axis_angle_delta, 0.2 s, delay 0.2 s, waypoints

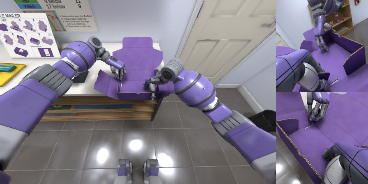R 457 -64 34, -31 8 -95, 89 38 -26, 90, tips 15 -4 124, 21 101 125, 4 101 125, -13 101 122. L 569 116 48, -18 -7 -98, 6 99 -8, 0, tips 15 -37 124, 22 -50 125, 4 -51 124, -12 -50 122. Base. Head 0 56. Camera 158 0 491, 56 0 -83, 0 -100 0

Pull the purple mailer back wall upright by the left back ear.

right position: -0.5 -0.2 -1.0; rotation: -0.26 0.97 0.03 2.8; gripper: 8.8; thumb: 0.0 0.0 0.0; index: 0.0 0.0 0.0; middle: -0.1 -0.2 0.3; ring: 0.0 0.0 0.0
left position: -0.3 0.0 -0.3; rotation: 0.09 -0.99 0.09 5.8; gripper: 0.1; thumb: 0.2 -1.6 -0.6; index: -0.2 1.1 -0.5; middle: 0.0 0.2 0.0; ring: 0.0 0.3 -0.2
base: 0.1 0.0 0.0
